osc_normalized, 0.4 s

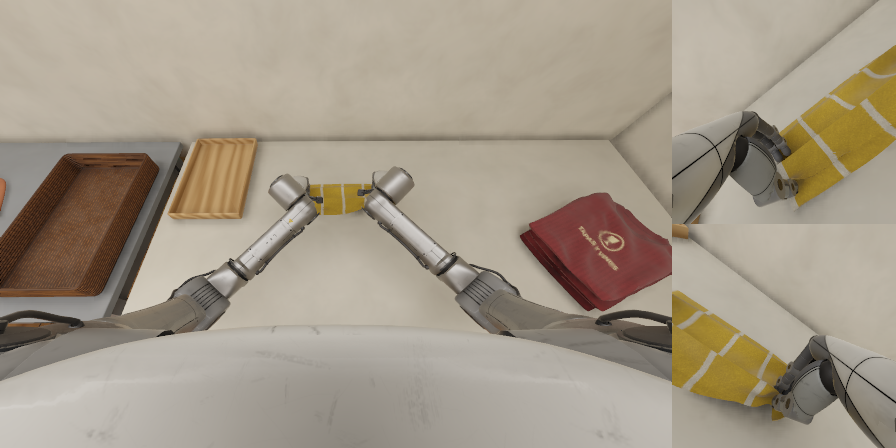R 627 -140 45, 1 0 -100, 100 -2 1, 0, tips 16 36 134, 23 49 134, 6 52 135, -11 51 131. L 623 115 23, 1 1 -100, -100 3 -1, 36, tips 14 -24 134, 25 -77 135, 7 -76 135, -11 -75 131. Base. Head 0 60. Camera 122 0 740, 49 0 -87, 0 -100 0

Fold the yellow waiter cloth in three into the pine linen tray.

[0.000, 0.000, 0.000, 0.000, 0.000, 0.000, 1.00, 0.000, 0.000, 0.000, 0.000, 0.000, 0.000, 0.000, 0.000, 0.000, 0.000, 0.000, 0.000, -0.027, -0.001, 0.030, 0.000, 0.000, 0.000, 0.32, 0.000, 0.000, 0.000, -0.003, 0.007, 0.000, 0.000, 0.000, 0.000, 0.000, 0.000, 0.000, 0.000, 0.000, 0.000, 0.000, 0.000]
